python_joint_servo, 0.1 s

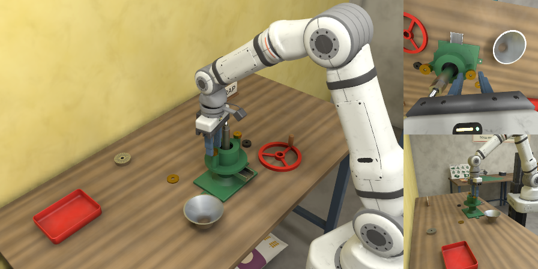R joints 72 22 107 0 52 166, 218 -469 984, 0 1 -100, 85 53 1, 35. Torso joints 481. Base. Camera 644 321 1709, -35 -72 -60, -88 46 -3
arm.servo_j([1.249, 0.380, 1.864, 0.006, 0.905, 2.905])
arm.gripper.move(0.035)
torso.move(0.481)
base.move(0.000, 0.000, 0.000)

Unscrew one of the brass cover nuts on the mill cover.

arm.servo_j([1.244, 0.388, 1.869, -0.005, 0.893, 2.917])
